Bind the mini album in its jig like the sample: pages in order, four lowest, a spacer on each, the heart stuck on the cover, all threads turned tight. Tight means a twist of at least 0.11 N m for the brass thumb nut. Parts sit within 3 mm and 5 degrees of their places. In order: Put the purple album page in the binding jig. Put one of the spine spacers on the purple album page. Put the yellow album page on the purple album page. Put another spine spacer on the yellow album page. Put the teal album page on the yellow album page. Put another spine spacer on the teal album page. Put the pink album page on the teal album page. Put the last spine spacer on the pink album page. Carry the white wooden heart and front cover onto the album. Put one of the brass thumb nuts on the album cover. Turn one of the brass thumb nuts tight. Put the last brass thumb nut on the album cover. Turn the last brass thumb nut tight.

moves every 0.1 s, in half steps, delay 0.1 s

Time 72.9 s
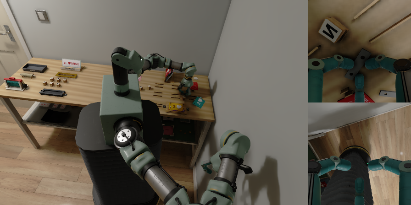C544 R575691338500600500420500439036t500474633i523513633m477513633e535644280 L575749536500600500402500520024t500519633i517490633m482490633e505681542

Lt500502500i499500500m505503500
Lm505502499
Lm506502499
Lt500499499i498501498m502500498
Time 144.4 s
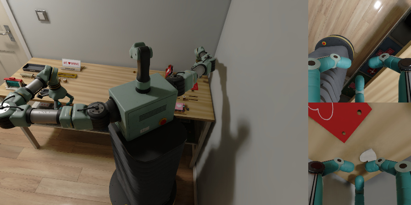C544 R609742585517599503488499599024t500480632i517510632m483510632e597667515 L375707446500600500415500553036t500526632i522487632m477487632e356653378

R500526497
R499520498
R498512497
R499506498
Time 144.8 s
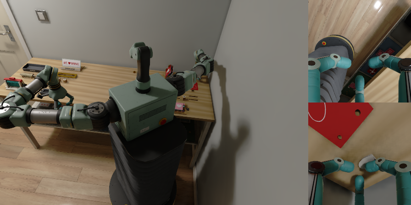C544 R609747585516599503489499599024t500480632i517510632m483510632e596669515 L375707446500600500415500553036t500526632i522487632m477487632e356653378

hold
R500500497
R496500495
R488500494
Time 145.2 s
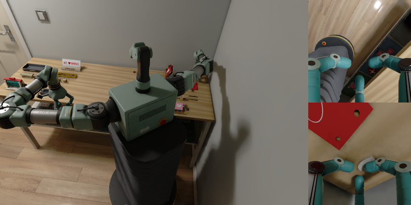C544 R609748585516599504488498599023t500480632i517509632m483510632e596669516 L374707446500600500415500553036t500526632i522487632m477487632e356653378

R479498491i501501501
R466498490i502501502
R457498489
R453498487
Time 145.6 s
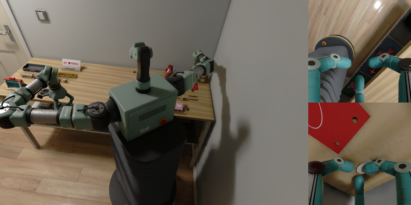C544 R607748585516599504489498599023t500480632i516510631m483510632e597669515 L375707446500600500415500553036t500526632i522487632m477487632e356653378

R456498487i503501502
R465496489
R475490493i500499500
R486480495i499499499
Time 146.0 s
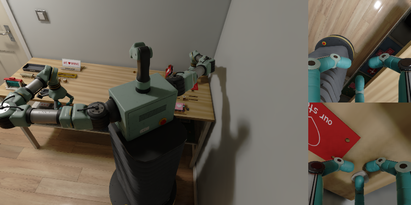C544 R599748583517599504488498599024t500480632i518511633m483510632e598668514 L374707446500600500415500553036t500526632i522487632m477487632e356653378

R492474499500504503500t500494500i504503499m495503500
R494472502500512510500
R491476504499518516500
R489478505497522520500i502501500
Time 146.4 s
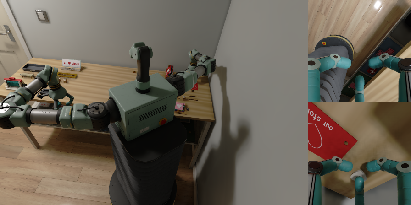C544 R597745583515599503490498600031t500476632i520512632m480511632e598667514 L375707446500600500415500553036t500526632i522487632m477487632e356653378

R488480507497522520500m499501500
R488482507497522520500
R488484507499518516500
hold
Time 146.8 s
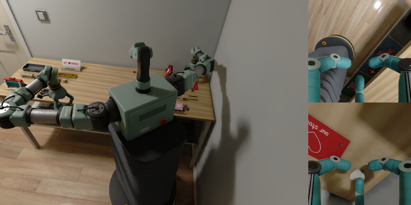C544 R595742584504600500503500600036t500474632i522513632m478513633e596667515 L375707446500600500415500553036t500526632i522487632m477487632e356653378

hold
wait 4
R499496496
hold
hold
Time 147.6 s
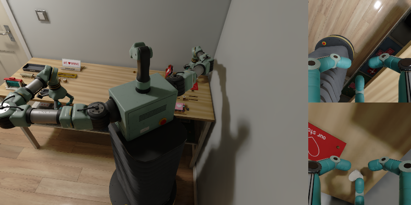C544 R594741585500600500508500600036t500474632i522513632m477513633e596667516 L375707446500600500415500553036t500526632i522487632m477487632e356653378

hold
R521496502
R542496504
R556496506
R555496504
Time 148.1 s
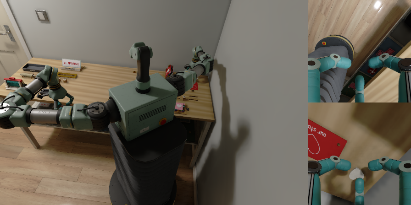C544 R598741586500600500508500600036t500474632i522513632m477513633e595668517 L374707446500600500415500553036t500526632i522487632m477487632e356653378

R537496503
hold
hold
hold
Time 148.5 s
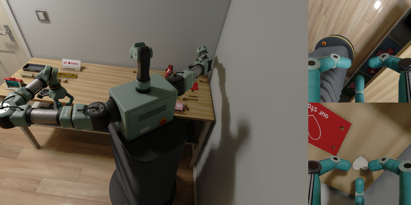C544 R604741587500600500508500600036t500474632i522513632m477513633e593668518 L375707446500600500415500553036t500526632i522487632m477487632e356653378

hold
R490468493500490500500
R474440484500478500500
R444410471501458502500
R415396458501442502500
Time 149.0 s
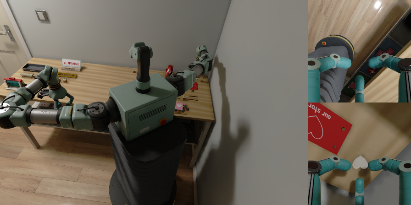C544 R603738586500600500503500600036t500474632i522513632m477513633e595667517 L375707446500600500415500553036t500526632i522487632m477487632e356653378

R396392450500434500500
R387394447500432500500
R380408444500432500500
R372426440498432501500
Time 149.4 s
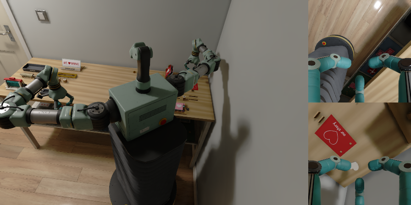C544 R588721579500600501470500595036t500474632i522513632m477513633e603660510 L375707446500600500415500553036t500526632i522487632m477487632e356653378

R364452436498432501500
R357476434498432501500
R353494431500432500500
R357504434500434500500e466498532 Le501500504
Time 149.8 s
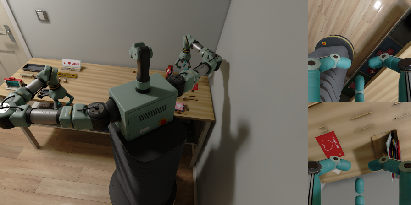C544 R563712568500600500432500573036t500474632i522513632m477513633e602659510 L374707446500600500415500553036t500526632i522487632m477487632e356653379

R379508443498444501500
R408508456498458501500
R447504472498476501500
R477502485
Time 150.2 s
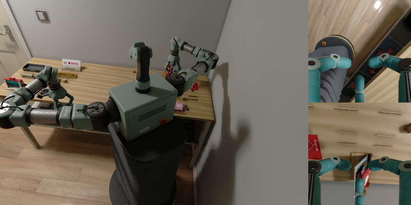C544 R544713560500600500413500549036t500474632i522513632m477513633e598659515 L374708446500600500415500553036t500526632i522487632m477487632e356653378

hold
hold
hold
hold
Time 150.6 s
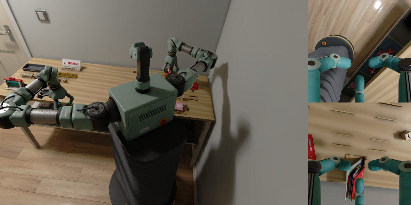C544 R542714558500600500412500547036t500474632i522513632m477513633e597659515 L374707446500600500415500553036t500526632i522487632m477487632e356653378

hold
hold
R500496500
hold
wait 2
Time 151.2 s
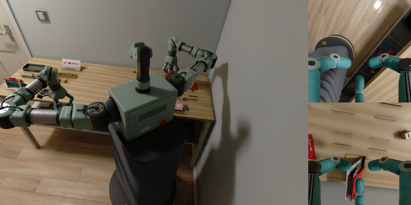C544 R542713559500600500412500547036t500474632i522513632m477513633e597659515 L374707446500600500415500553036t500526632i522487632m477487632e356653378

hold
R500498497 B497497503
B489487511
B478475521
B471466528
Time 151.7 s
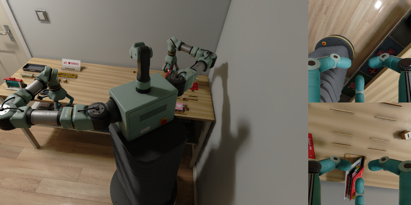C544 R541713559501600500410501544036t500474632i522513632m477513633e600659517 L377709442501600500414501551036t500526632i522487632m477487632e362653374

B470467527
B477475520
B489488510
hold
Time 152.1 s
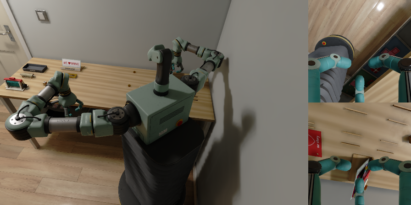C544 R551713559499600500408499540036t500474632i522513632m477513633e607659520 L393706433499600500411499546036t500526632i522487632m477487632e377653365

R478496501500498497500
hold
hold
hold
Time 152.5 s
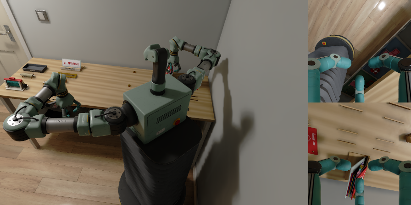C544 R546713560501600500408500539036t500474632i522513632m477513633e606659521 L389708434501600500411501546036t500526632i522487632m477487632e377653364

R512498496
hold
hold
hold
